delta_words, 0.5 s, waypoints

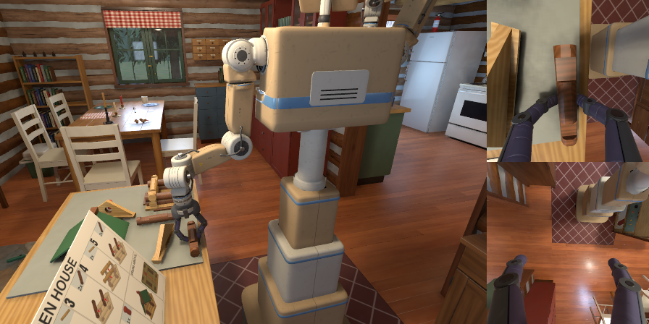R 560 91 1317, 0 100 0, -97 0 -24, 126, tips 0 -74 146, 0 74 147. L -180 606 747, 12 99 3, 96 -12 25, 24, tips 0 20 145, 0 -20 147. Base. Camera 635, 0 40 92, 100 1 0

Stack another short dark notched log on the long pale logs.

R right 0i500500500 L left 5 up 42 away 16 tipaway 1 cw 6 tipleft 1 close 15t500479490i500535482 B500500500
